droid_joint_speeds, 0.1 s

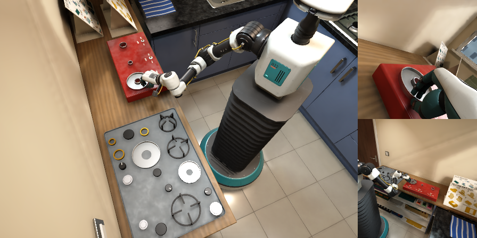R joints -8 39 107 -20 -93 84, 353 -552 993, 6 -37 -93, 18 -91 37, 4, tips 15 38 123, 23 57 125, 6 57 125, -10 42 56, -22 42 51. Torso joints 442. Base. Camera 780 115 1975, -35 -34 -87, -69 73 0

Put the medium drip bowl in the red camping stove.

[0.00, 0.00, 0.00, 0.00, 0.00, 0.00, 0.81, -0.001, -0.011, -0.002, 0.000, -0.012, -0.004, 0.001, -0.017, -0.004, 0.000, 0.007, 0.034, -0.011, 0.018, 0.012, 0.000, 0.000, 0.000, 0.00]
